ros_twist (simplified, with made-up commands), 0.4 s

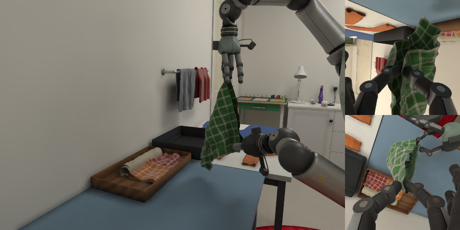R 497 -21 413, 1 0 -100, -51 86 -1, 0, tips 0 -10 146, 23 78 145, 0 7 148, -23 78 145. L 434 19 172, 63 -70 -35, 74 67 0, 0, tips 0 9 146, 23 -86 141, 0 -7 148, -23 -89 140. Camera 283 869 448, 43 -88 -19, -90 -44 0

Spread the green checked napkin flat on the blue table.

right_twist: {linear: {x: -0.005, y: -0.010, z: -0.005}, angular: {x: 0.03, y: 0.00, z: 0.21}}
right_gripper: {position: 0.000}
right_thumb: {thumb_x: 0.000, thumb_y: 0.000, thumb_z: 0.000}
right_index: {index_x: 0.000, index_y: 0.000, index_z: 0.000}
right_middle: {middle_x: 0.000, middle_y: 0.000, middle_z: 0.000}
right_ring: {ring_x: 0.000, ring_y: 0.000, ring_z: 0.000}
left_twist: {linear: {x: 0.018, y: 0.035, z: 0.014}, angular: {x: 0.06, y: 0.03, z: -0.23}}
left_gripper: {position: 0.000}
left_thumb: {thumb_x: 0.000, thumb_y: 0.000, thumb_z: 0.000}
left_index: {index_x: 0.000, index_y: 0.010, index_z: 0.005}
left_middle: {middle_x: 0.000, middle_y: 0.000, middle_z: 0.000}
left_ring: {ring_x: 0.000, ring_y: 0.000, ring_z: 0.000}
